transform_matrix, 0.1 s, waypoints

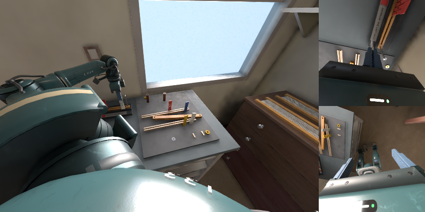R 390 -145 473, 0 0 -100, 0 -100 0, 110. L 259 594 157, -1 0 -100, 48 88 -1, 3. Base. Head 47 42. Camera 86 61 549, 51 54 -67, 73 -68 0
right matrix: 1.000 0.000 0.000 0.390 0.000 -1.000 0.001 -0.145 0.000 -0.001 -1.000 0.473; gripper: 0.110
left matrix: -0.877 0.480 -0.007 0.259 0.480 0.877 -0.003 0.594 0.005 -0.006 -1.000 0.157; gripper: 0.003
base: 0.000 0.000 0.000
head: 0.821 0.734

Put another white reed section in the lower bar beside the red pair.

right matrix: 1.000 0.000 0.000 0.390 0.000 -1.000 0.000 -0.145 0.000 0.000 -1.000 0.473
left matrix: -0.897 0.442 -0.004 0.244 0.442 0.897 0.003 0.620 0.005 0.000 -1.000 0.158; gripper: 0.000
head: 0.809 0.729
